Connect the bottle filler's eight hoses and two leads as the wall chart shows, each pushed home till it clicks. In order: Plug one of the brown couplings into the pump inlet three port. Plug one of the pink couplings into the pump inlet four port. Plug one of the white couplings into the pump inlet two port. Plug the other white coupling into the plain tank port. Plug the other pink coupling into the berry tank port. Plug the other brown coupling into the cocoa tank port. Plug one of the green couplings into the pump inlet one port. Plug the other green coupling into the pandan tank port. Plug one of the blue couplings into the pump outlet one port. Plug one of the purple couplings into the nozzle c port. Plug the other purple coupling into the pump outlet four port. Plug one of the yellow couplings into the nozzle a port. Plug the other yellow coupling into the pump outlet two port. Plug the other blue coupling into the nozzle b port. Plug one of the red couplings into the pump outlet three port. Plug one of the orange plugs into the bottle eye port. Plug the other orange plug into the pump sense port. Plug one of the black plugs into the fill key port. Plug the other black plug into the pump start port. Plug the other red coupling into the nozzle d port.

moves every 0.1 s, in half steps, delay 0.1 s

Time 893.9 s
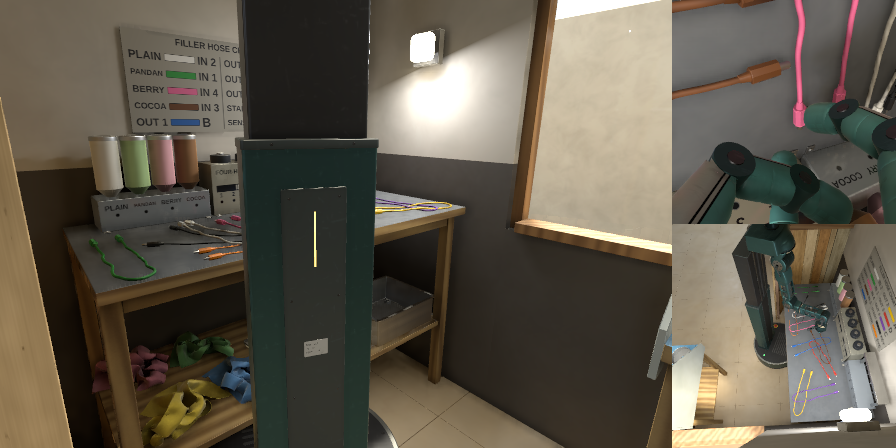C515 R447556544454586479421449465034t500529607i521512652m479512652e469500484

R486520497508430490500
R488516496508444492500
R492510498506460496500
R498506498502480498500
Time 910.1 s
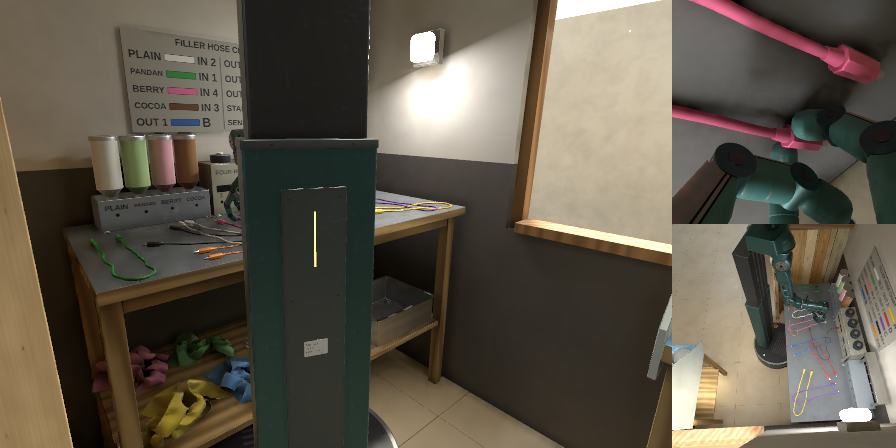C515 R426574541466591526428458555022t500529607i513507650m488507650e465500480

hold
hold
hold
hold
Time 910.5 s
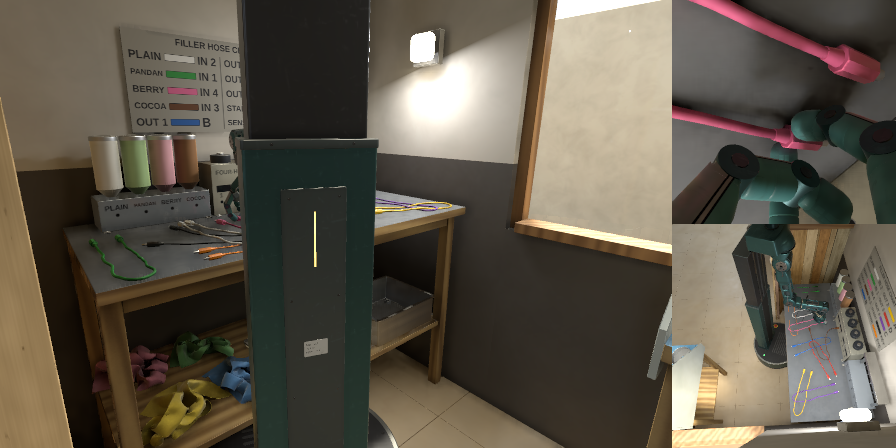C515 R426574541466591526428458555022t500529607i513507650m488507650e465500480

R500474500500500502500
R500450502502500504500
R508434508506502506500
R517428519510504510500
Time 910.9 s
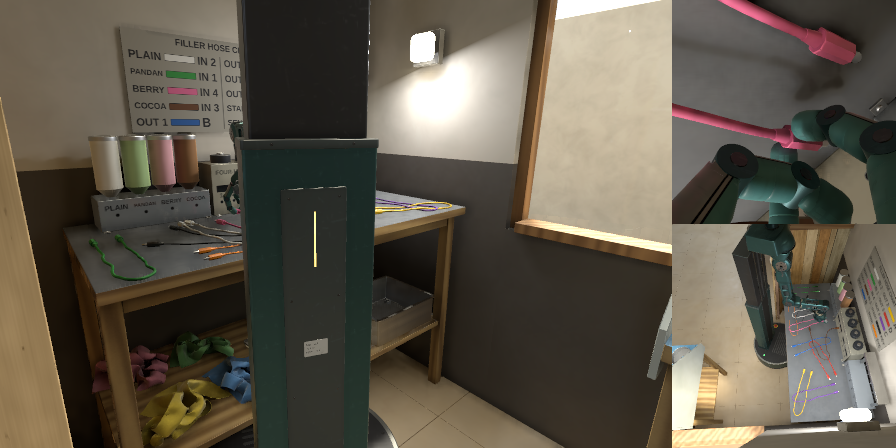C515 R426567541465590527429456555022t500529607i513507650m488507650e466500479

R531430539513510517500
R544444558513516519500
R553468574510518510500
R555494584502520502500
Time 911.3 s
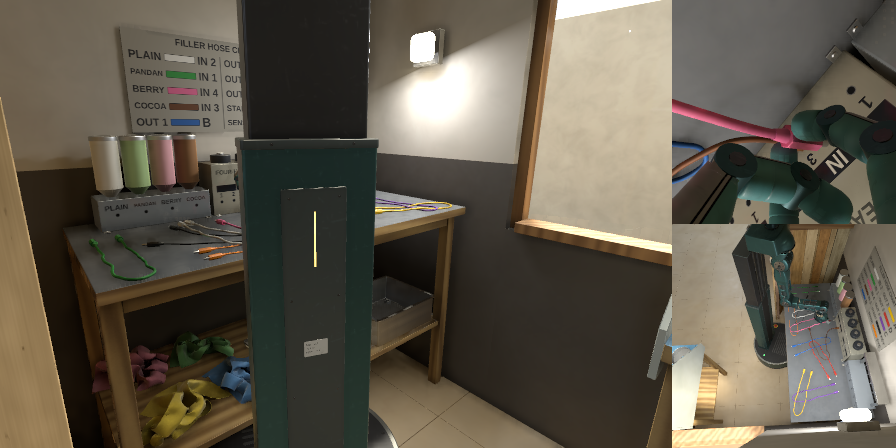C515 R433553551458582538440443556022t500529607i513507650m488507650e468500477

R547520584492520492500
R533538575485516485500
R510540556487510485500
R491532536490506490500
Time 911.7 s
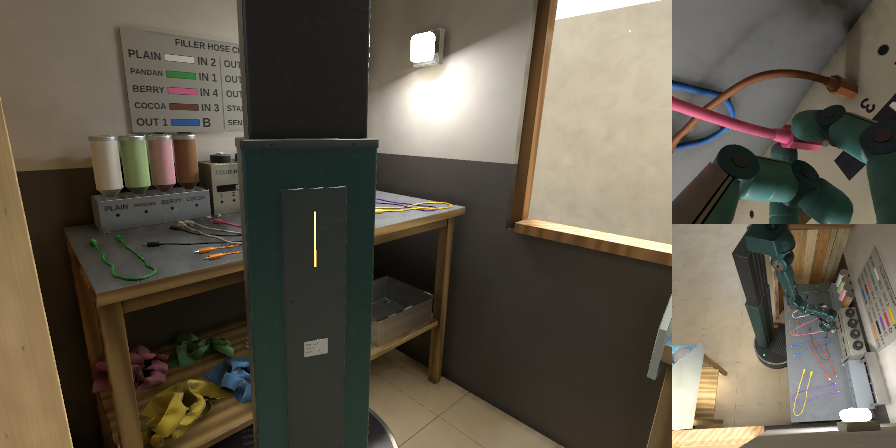C515 R442558568468587537444451567022t500529607i513507650m488507650e466498492

R487516514
R494504502
hold
hold
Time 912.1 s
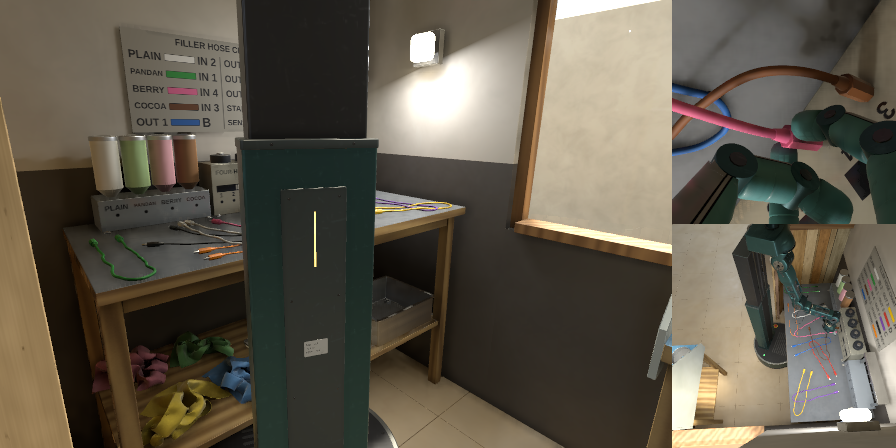C515 R441561571471589535444455569022t500529607i513507650m488507650e464495500

R498506506498500498500
R494512510496500498500
R492516512496500498500
R492514510496500498500
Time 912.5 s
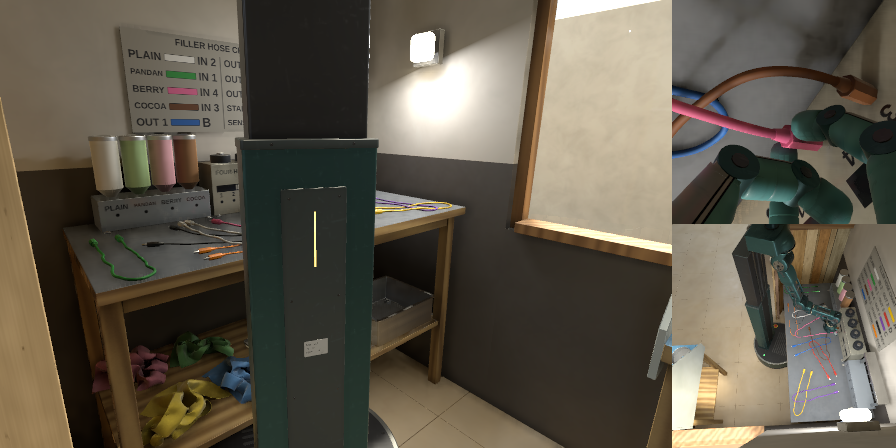C515 R440563573472590533443456570022t500529607i513507650m488507650e463494502

R494508508498500498500
R496502508
R496500506
R496500506
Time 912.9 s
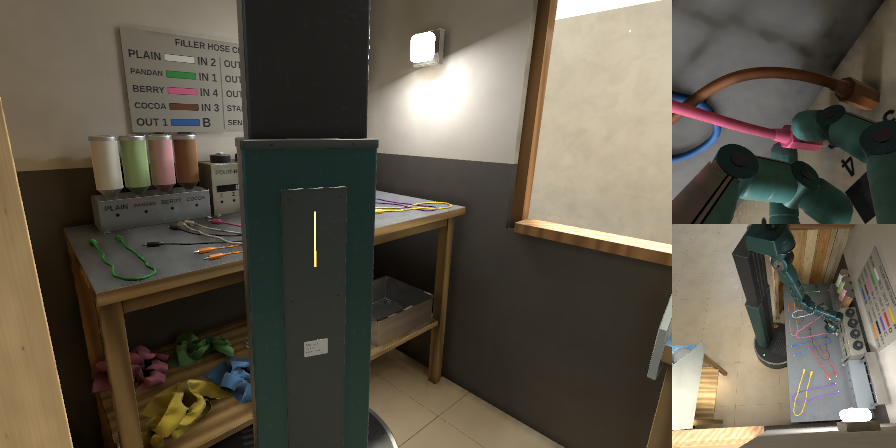C515 R439565574473591532443458570022t500529607i513507650m488507650e461492506

R496500506
R496498506
R496498506494500508500
R498500508490500512500
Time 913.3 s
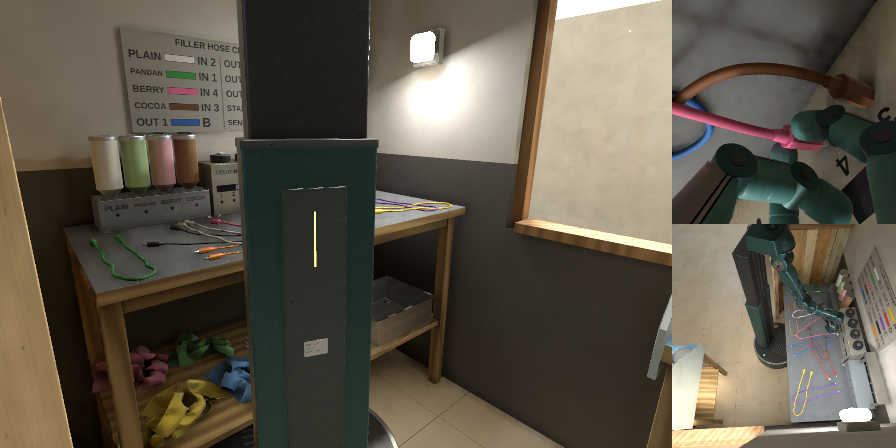C515 R438565575473591532443458571022t500529607i513507650m488507650e461491507

R496500508498500504500
R494500506508500492500
R494500504508500490500
hold
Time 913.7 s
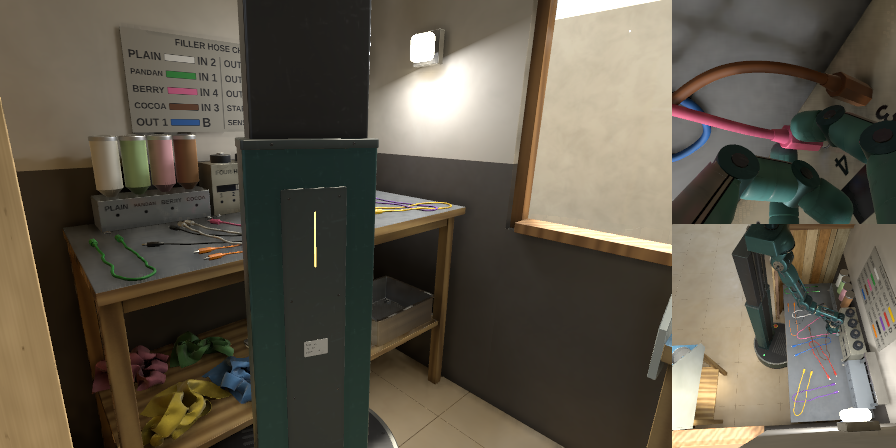C515 R437565576472591531443458571022t500529607i512507650m488507650e461491509

hold
hold
R491500514494500510500
R487498520489500516500
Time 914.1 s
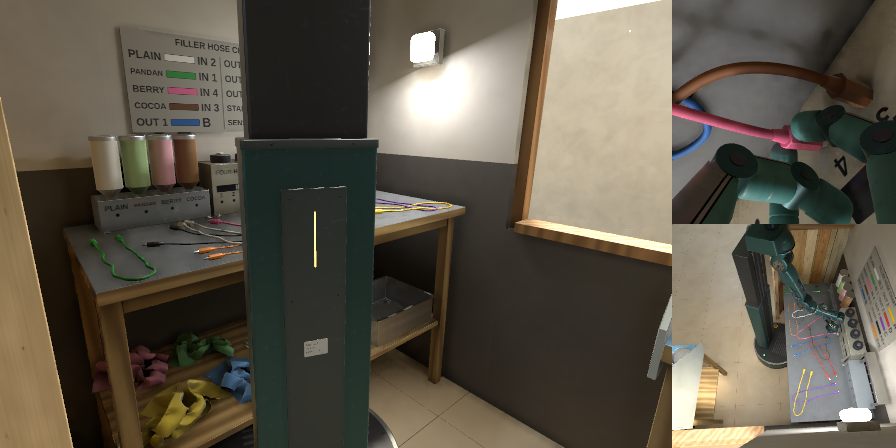C515 R437565576473591531443459571022t500529607i512507650m488507650e460491508

R483496523500500504500
R481496521512498488500
R477496521519498481500
R475496525519500483500t500500499
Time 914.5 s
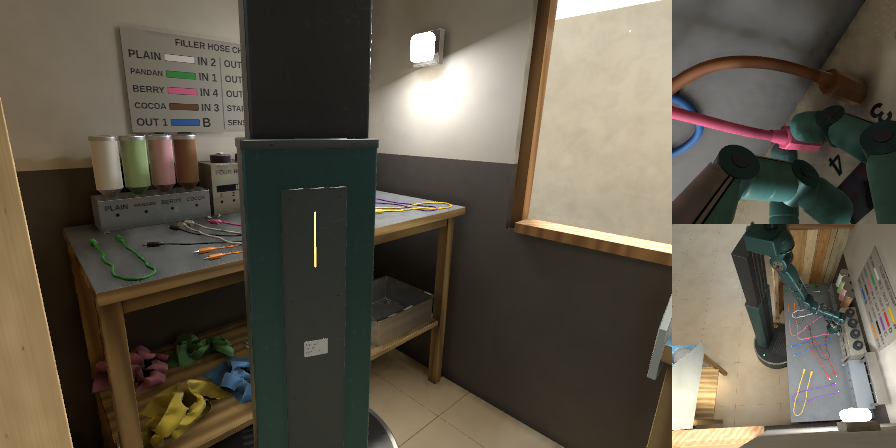C515 R436565577474591531442459571022t500529607i512507649m487507650e459489511

R477496529506500498500
R479496531493500514500
R479496533487500522500
R479496533489498522500t500500501
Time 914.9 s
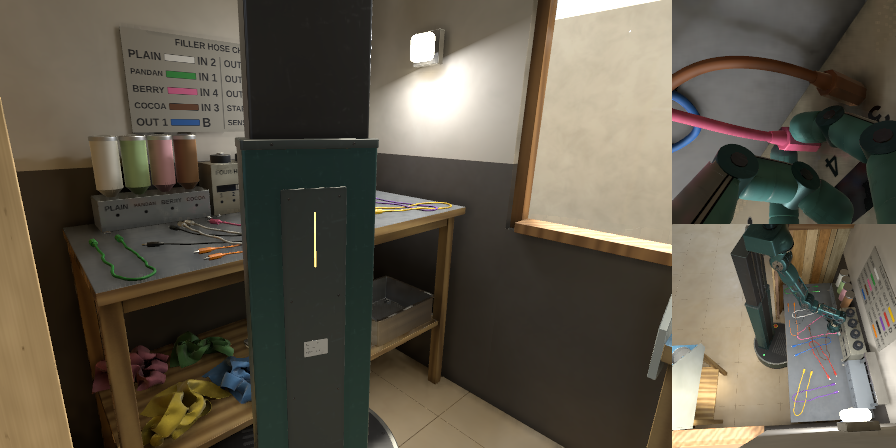C515 R436565578474592531443460571022t500529606i512507649m487507650e458488512

R481494527504498504500
R479492525521500487500
R479492525516500489500
R481494525506498502500
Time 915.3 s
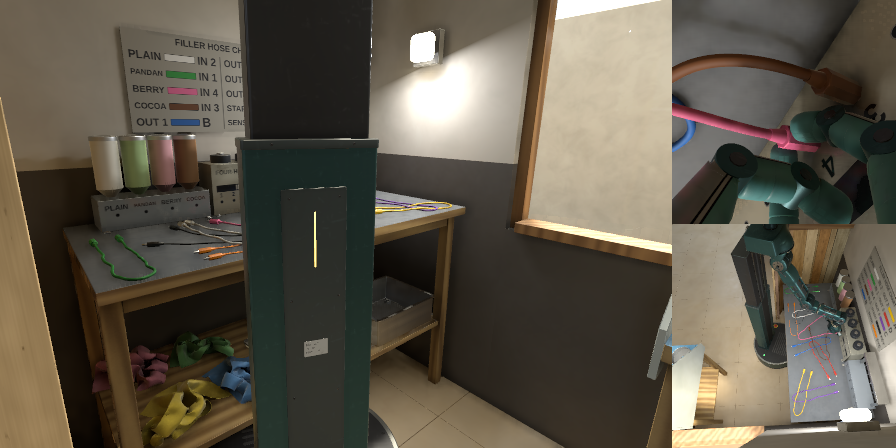C515 R435565578475591532442460571021t500529607i512507649m488507650e458488513

R487496520502498506500
R494496512
R498498506
R500500502
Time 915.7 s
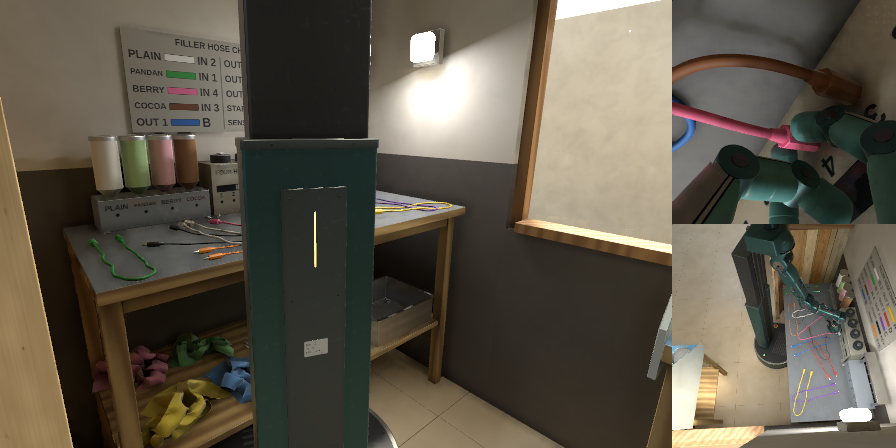C515 R435565578473591532442459570022t500529607i512507649m488507650e458489511

R500500502
hold
hold
Ri511506499m489506500
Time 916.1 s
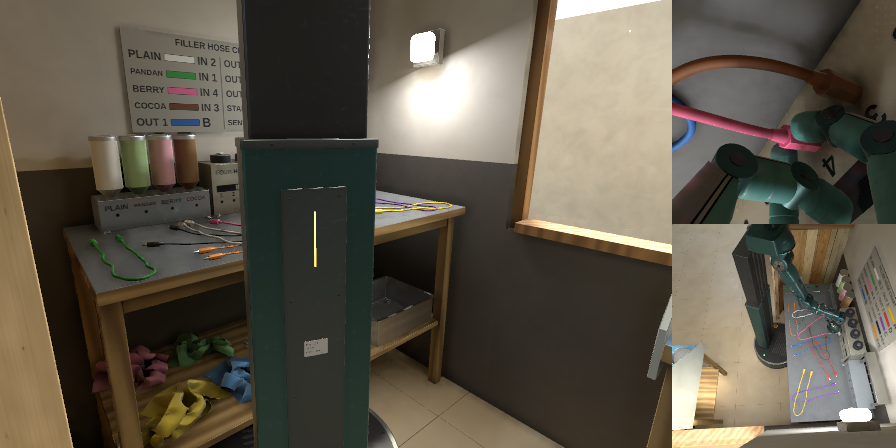C515 R435565578473591532442458570022t500529607i512507649m487507650e459490510

Ri511506498m489506498
Ri511506497m489506497
Ri510506500m491505500
Rt500500499i502501503m499501503
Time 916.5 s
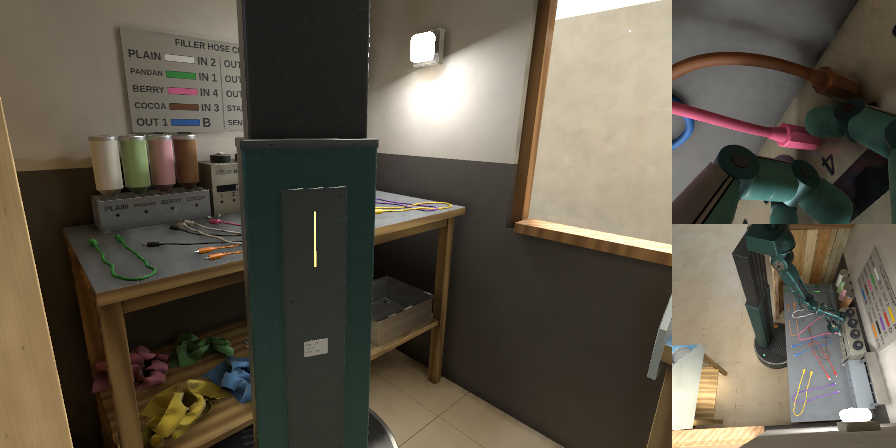C515 R435565578473591533442458570037t500529607i522513647m478513647e459489510

Ri498499505m502499504
Rm504498503
Ri496498503m503498502
Rt500500501
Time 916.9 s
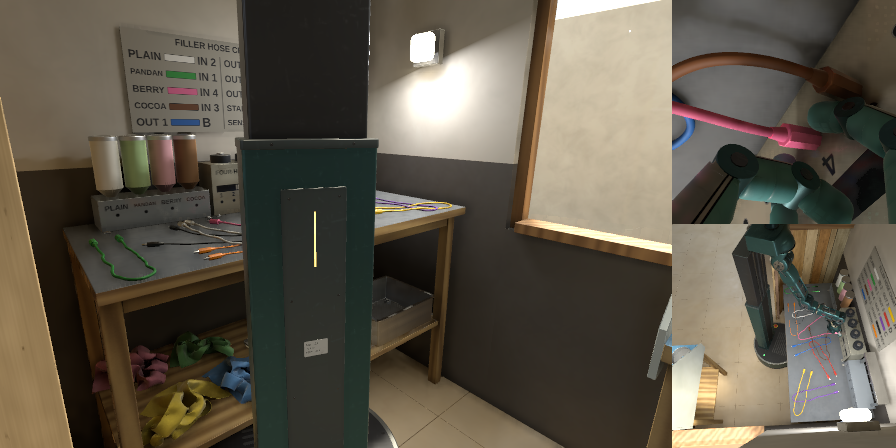C515 R436565578473591533442458570037t500529606i522513651m478513652e459489510

hold
hold
R505480486508500506500
R503458468516498513500
R480452443515494515500
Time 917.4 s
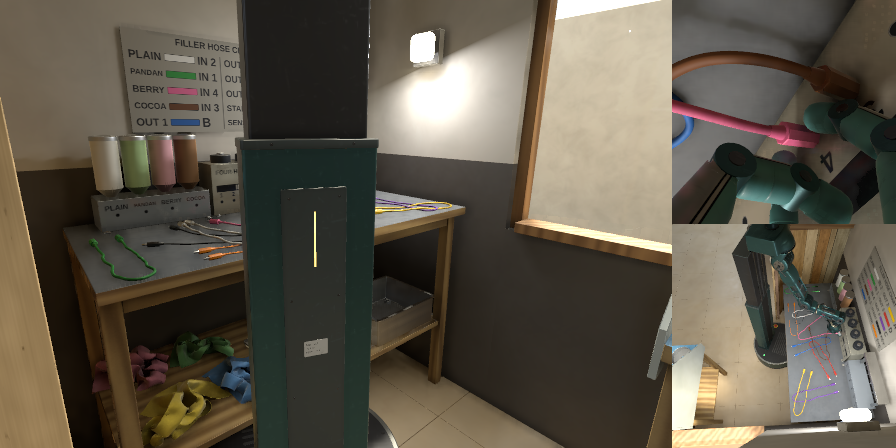C515 R436563577472589535443455569035t500529607i520512653m479512653e460491507

R455456426514490513500
R435466416510488510500
R427478413508488506500
R425490415504486504500
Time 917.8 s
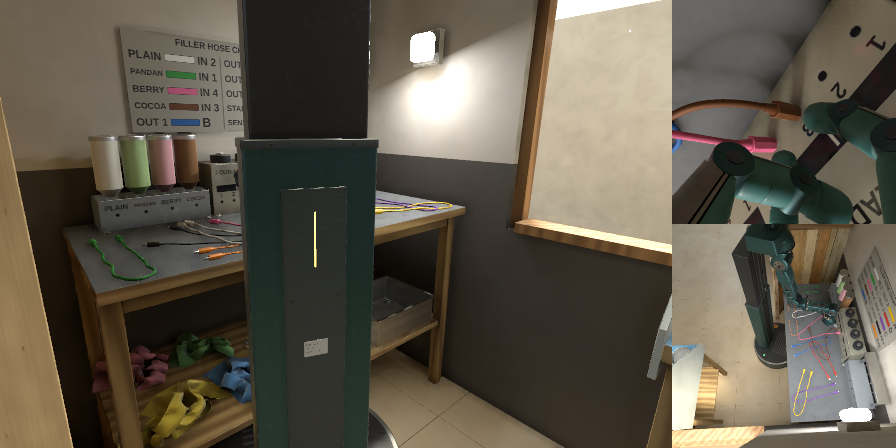C515 R427554563461583541444444560034t500529607i520512653m479512653e464498489

R427498415500486502500
R427508415496486498500
R427518417492486494500
R429530421488486488500
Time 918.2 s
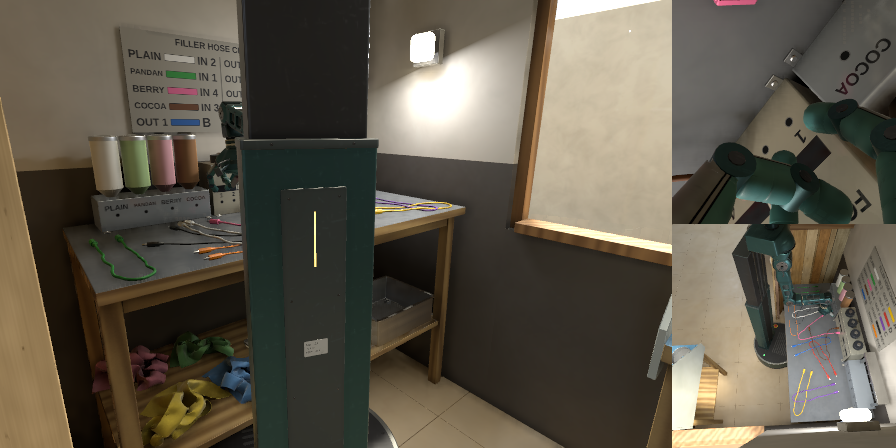C515 R411553544458582538438443554034t500529607i520512653m479512653e464500479

R435538428485488483500
R448534444487490485500
R463524463490492490500
R483512479494496494500
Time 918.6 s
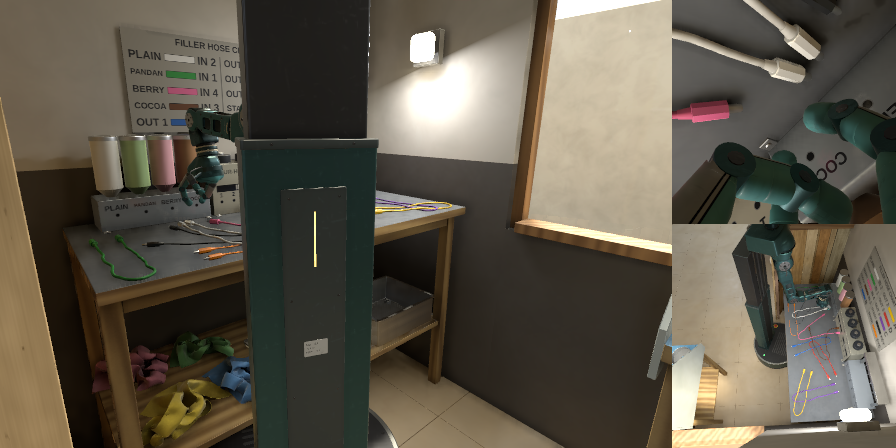C515 R397560529464589527428455553034t500529607i520512653m479512653e457499481

hold
hold
hold
hold
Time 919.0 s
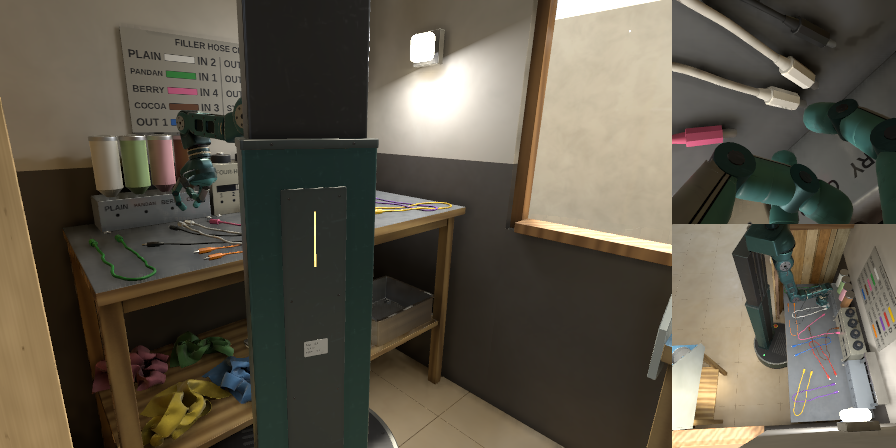C515 R395562526466591524426458553034t500529607i520512653m479512653e454498482

hold
R512520496500496500500
R524540491500492502500
R526548491
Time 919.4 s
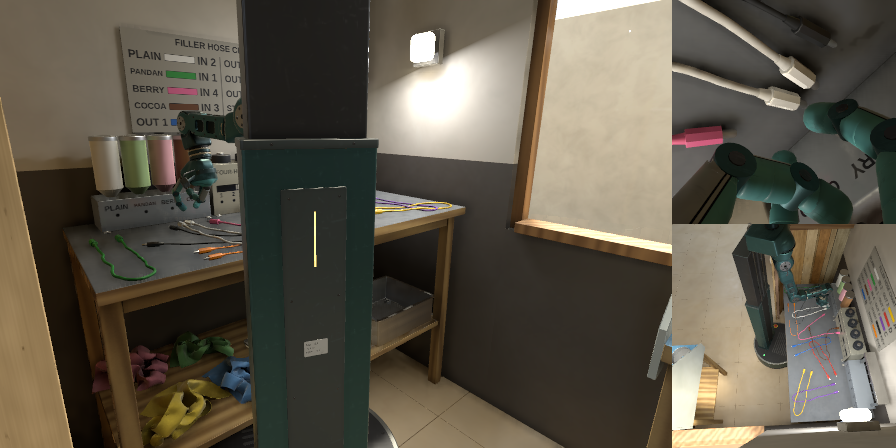C515 R396563526466591524425458552034t500529607i520512653m479512653e455498481

R516546495500496500500
R502534502
R492520508
R483508513
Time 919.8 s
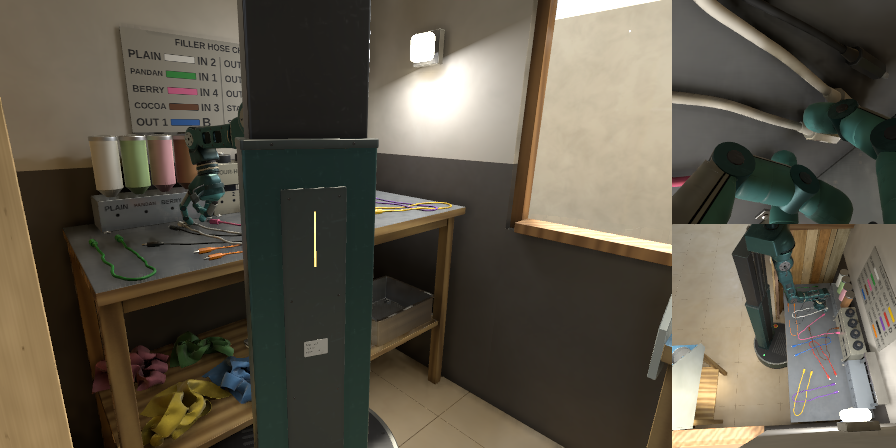C515 R399573524464591522424458549034t500529607i520512653m479512653e457499480

R479502515
R482498505
R484492493
R488472496
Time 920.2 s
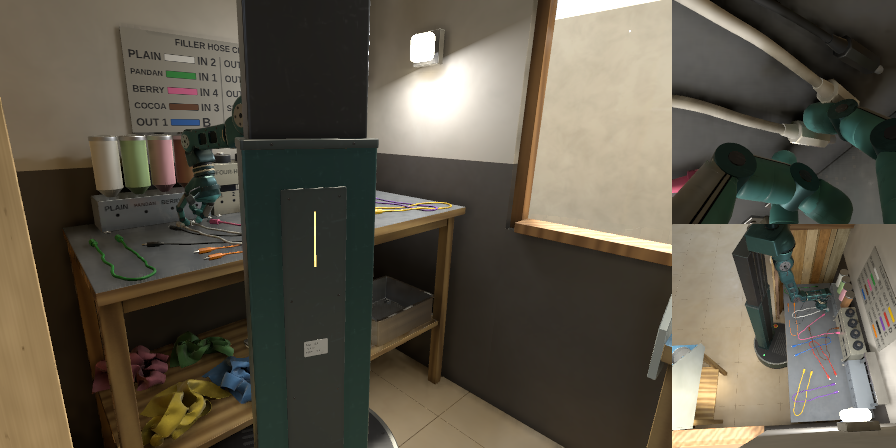C515 R396574527464591522424458549034t500529607i520512653m479512653e453498483

R492452504
R496448510
R496454512
R496472508
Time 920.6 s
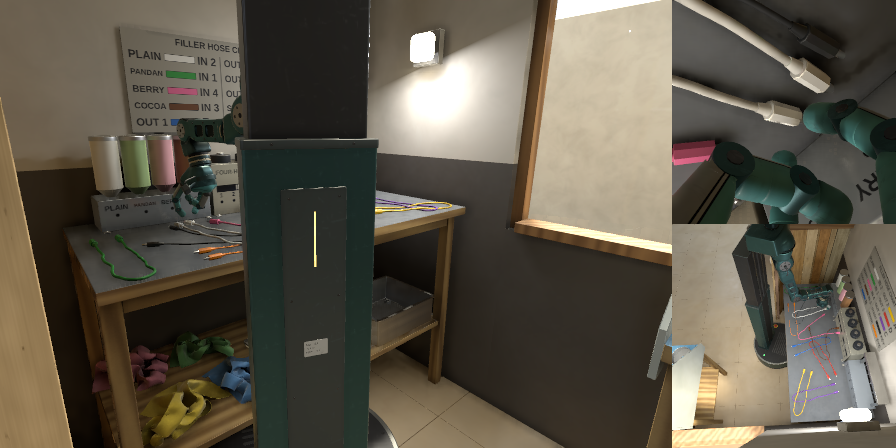C515 R394565527464591522424458549034t500529607i520512653m479512653e453498483

hold
hold
hold
R504516496
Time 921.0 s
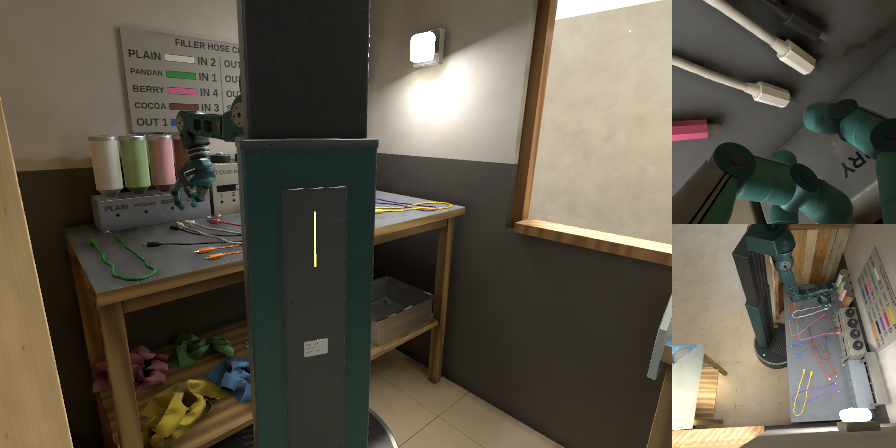C515 R393562528464591522424458549034t500529607i520512653m479512653e452497484

R508534492502502500500
R508542490
R506542492
R504536496
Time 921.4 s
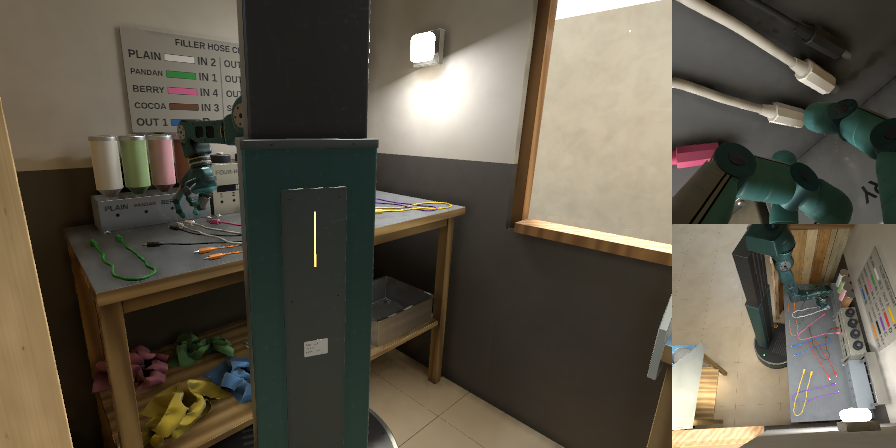C515 R394569527465591524424458550034t500529607i520512653m479512653e453498483

R502528500
R502514500
hold
R500500500
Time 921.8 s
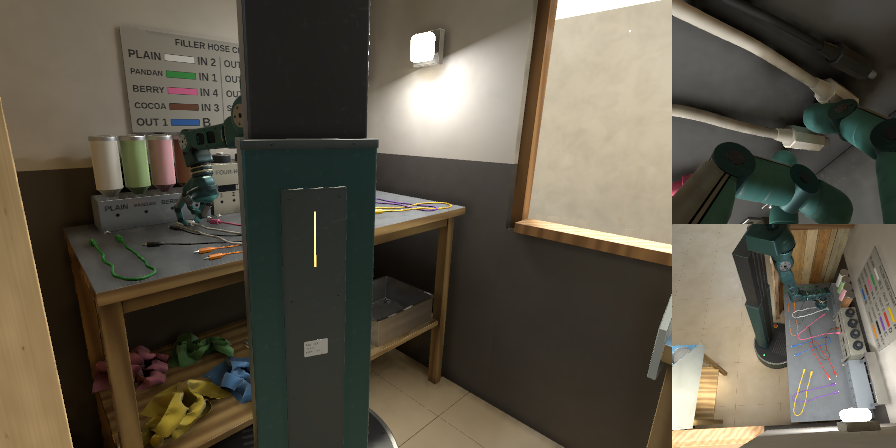C515 R395574526465591524424457550034t500529607i520512653m479512653e453498483

hold
hold
Ri485491497m515492498
Ri477487486m523487487
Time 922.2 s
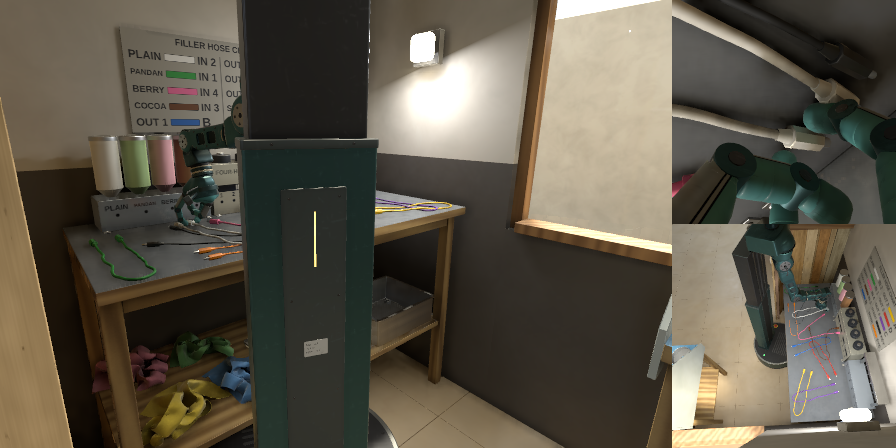C515 R395574526465591524424458550034t500529607i520511653m480512653e453498483

Ri477487486m523487486
Ri478487484m523487484
Ri478487484m522487484
hold
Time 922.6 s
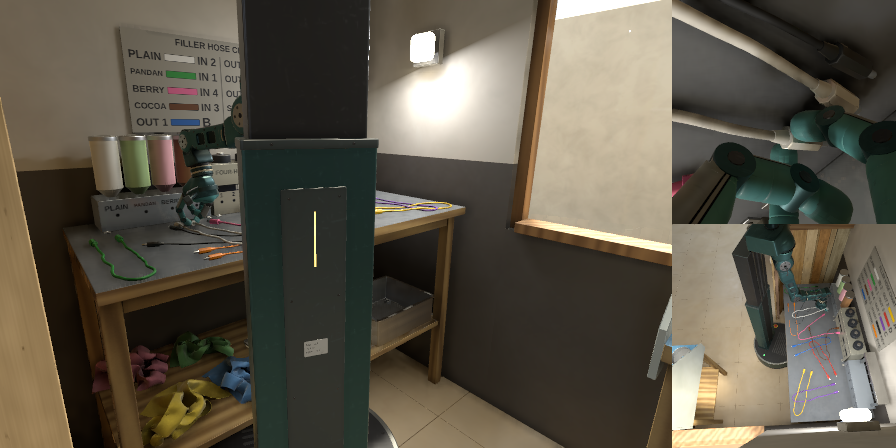C515 R395574526465591524424458550022t500529607i512507650m487507650e453498483

hold
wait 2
R500476500500500502500
R502452502502500504500
R510438506506502506500
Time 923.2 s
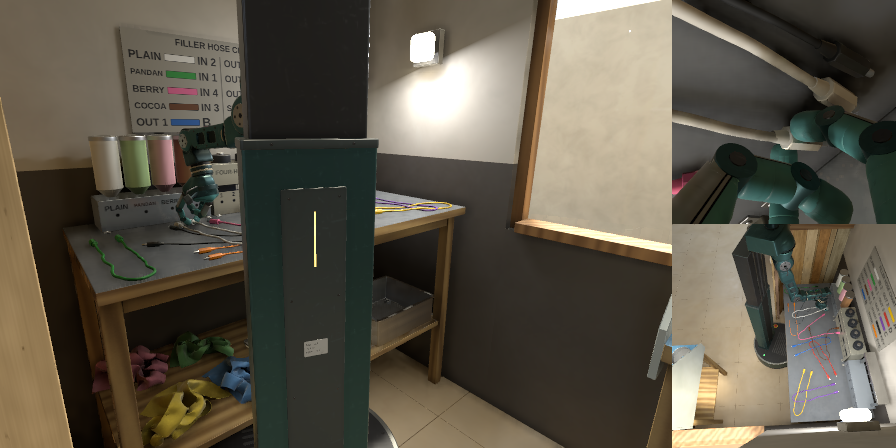C515 R395572526464590523425457550022t500529607i512507650m487507650e454498483

R521432515508506510500
R541434530509510514500
R558444546513514519500
R568464557511518514500
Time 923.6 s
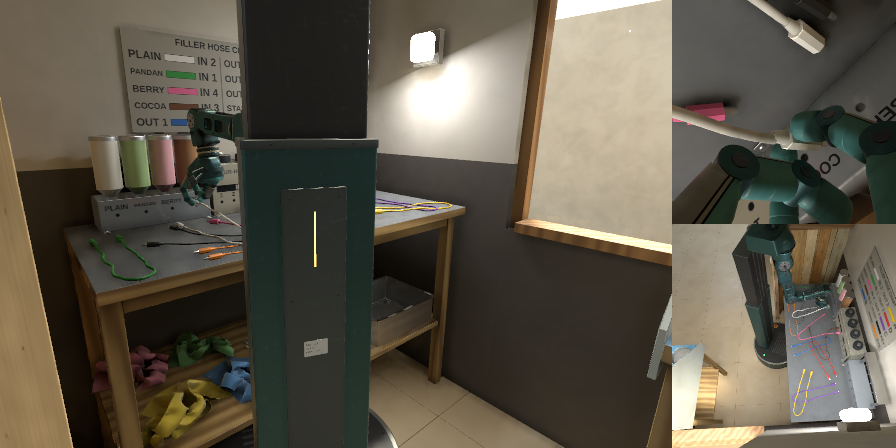C515 R399558530459586530430449550022t500529607i512507650m487507650e461500478

R574480561506520508500
R574496563502520500500
R572510565496520494500
R564526564490518488500
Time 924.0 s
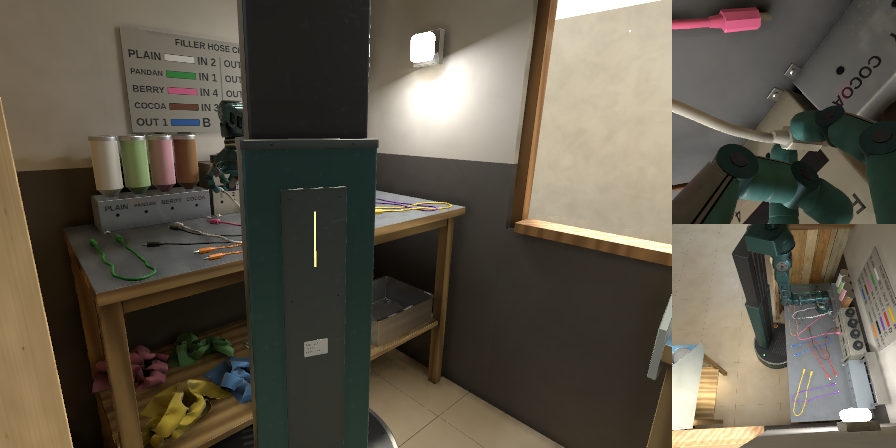C515 R415552543458581540441442556022t500529607i512507650m487507650e467500476

R550536560487516485500
R520536547486510487500
R493530532490506492500
R489518516
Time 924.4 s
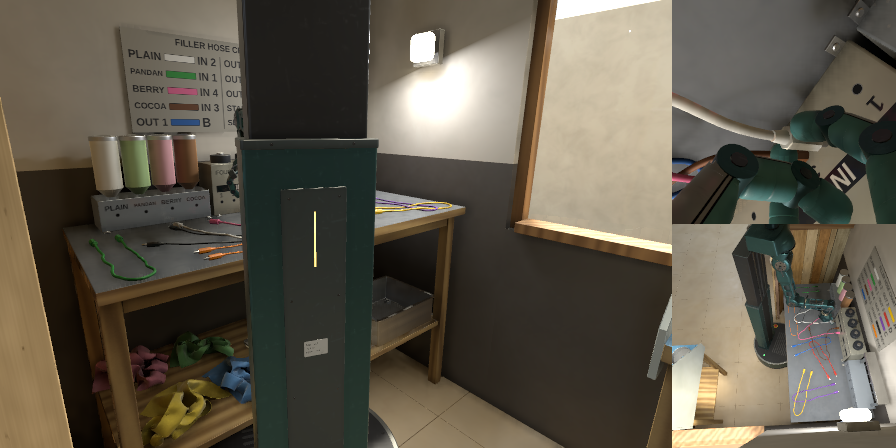C515 R426559556469588536444452567022t500529607i512507650m487507650e463499487

R496504504500500498500
R500498498
hold
hold
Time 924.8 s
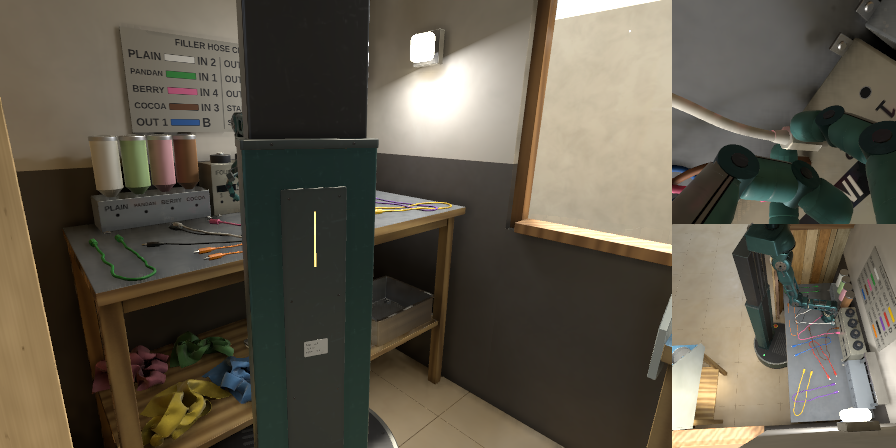C515 R424561558471589535443454569022t500529607i512507650m487507650e461497491

R498502502
R494508506498502500500
R492512508498504498500
R492514508498504498500
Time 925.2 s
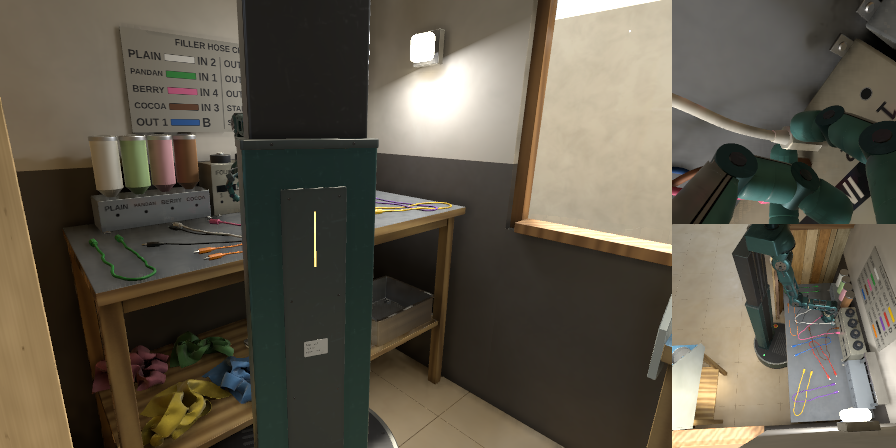C515 R424562558471589535444455569022t500529607i512507650m487507650e460497491

R492514510498504498500
R492508510
R494502508
R494500506
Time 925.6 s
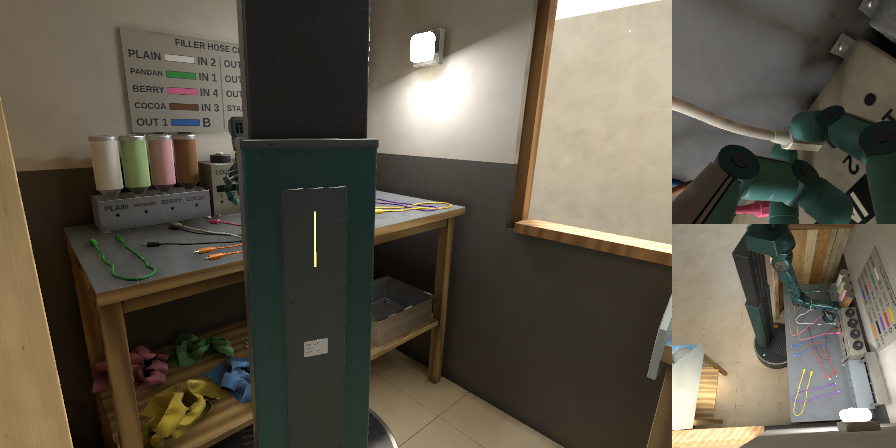C515 R422565560474590535445457571022t500529607i512507650m487507650e458496495

R496500506
R496500506
R496498506498500502500
R496498506494500508500
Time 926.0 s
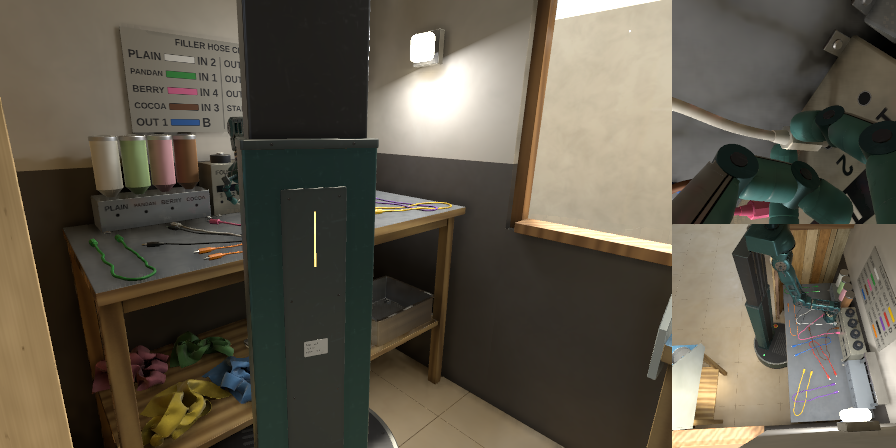C515 R421565561474590535445457571022t500529607i512507650m487507650e457495496

R498500506490500512500
R496500506498500502500
R494500506508500490500
hold
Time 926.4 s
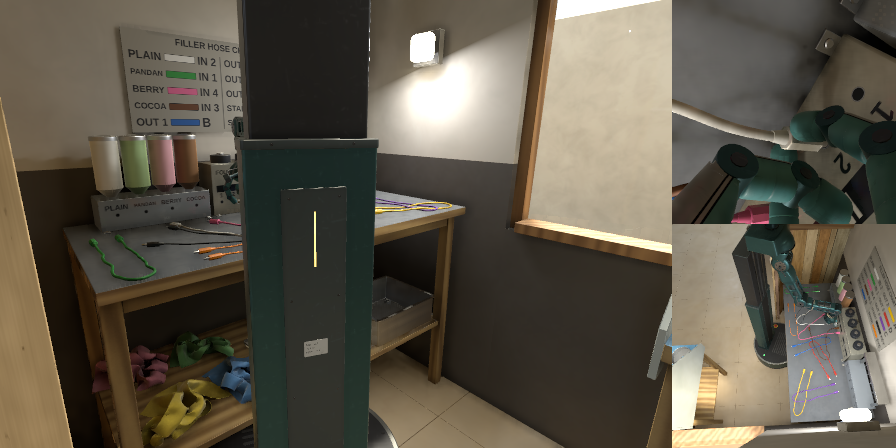C515 R420565562470590531447457573022t500529607i512507650m487507650e457494499

hold
R496500504502500500500
hold
hold
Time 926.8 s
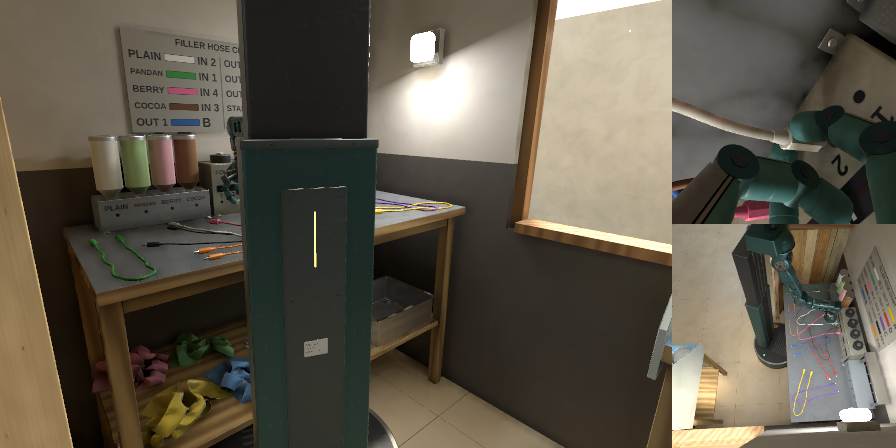C515 R420565562473590534445457572022t500529607i512507650m487507650e456495498

R494498512494498508500
R487498520487498514500
R483498521498500504500
R481496519512500490500
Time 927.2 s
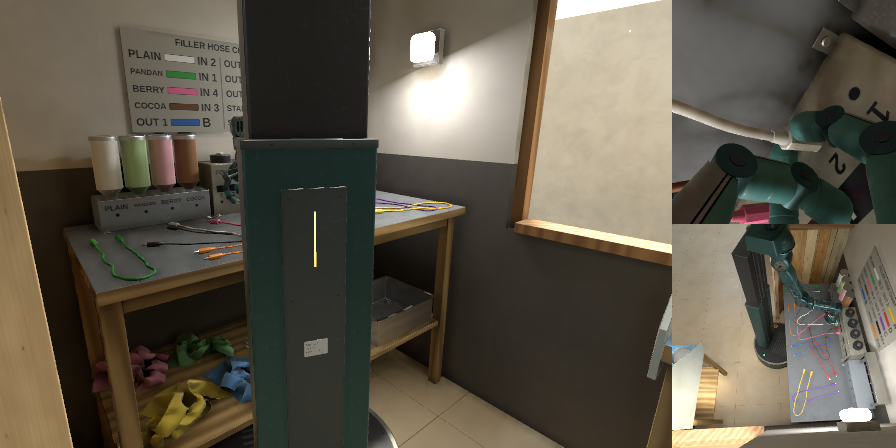C515 R420565563469591529447458573022t500529607i512507649m487507650e456493501

R479496519519500483500
R477496523519500483500
R479496523506500496500t500500499
R481496525493500514500
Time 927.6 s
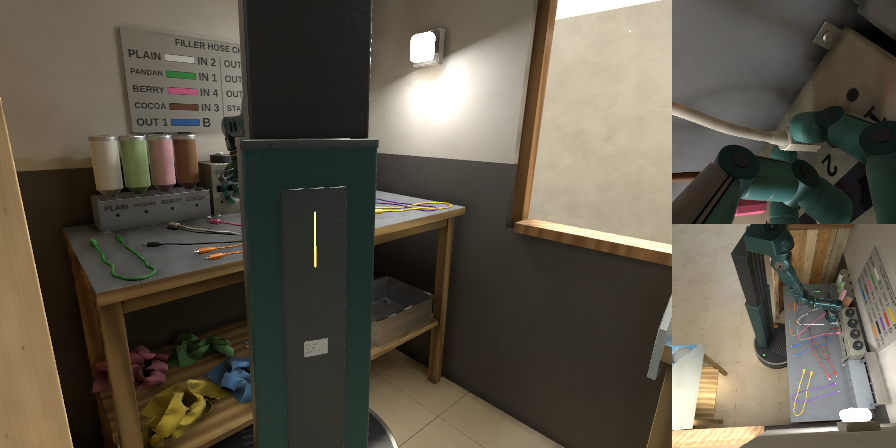C515 R419565564479590537442458570022t500529607i511507649m487507650e453493500

R483494527487498524500
R483494527489498522500
R479494527504500502500
R477494525519500485500
